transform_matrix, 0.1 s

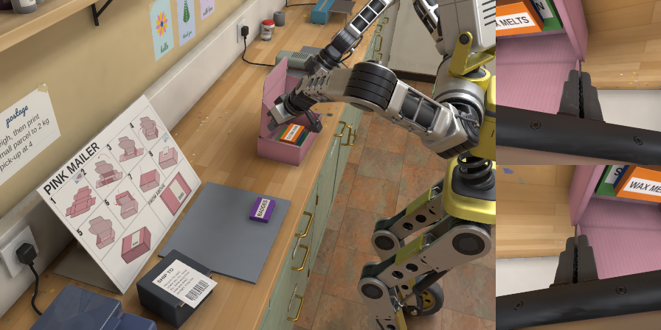R 515 -94 130, 55 24 -80, -42 91 -2, 2. L 517 143 130, 55 -24 -80, 43 90 2, 2. Base. Camera 132 1244 862, 31 -74 -60, -92 -39 0
right matrix: -0.721 -0.420 0.552 0.515 -0.348 0.907 0.236 -0.094 -0.600 -0.022 -0.800 0.130; gripper: 0.002
left matrix: -0.714 0.434 0.550 0.517 0.360 0.900 -0.245 0.143 -0.601 0.023 -0.799 0.130; gripper: 0.002
base: 0.000 0.000 0.000

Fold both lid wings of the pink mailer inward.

right matrix: -0.753 -0.226 0.618 0.510 -0.187 0.974 0.128 -0.084 -0.631 -0.019 -0.776 0.127; gripper: 0.000
left matrix: -0.752 0.237 0.616 0.511 0.199 0.971 -0.130 0.133 -0.629 0.025 -0.777 0.126; gripper: 0.000
